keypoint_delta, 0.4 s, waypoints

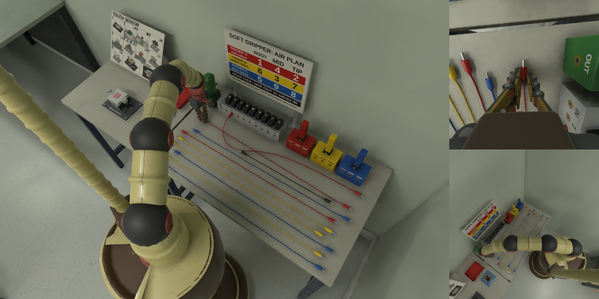R -219 1273 980, 0 100 0, 63 0 78, 12. Base. Camera 2135, -7 85 52, 100 9 0

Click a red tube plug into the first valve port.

R501453498505500513496500488
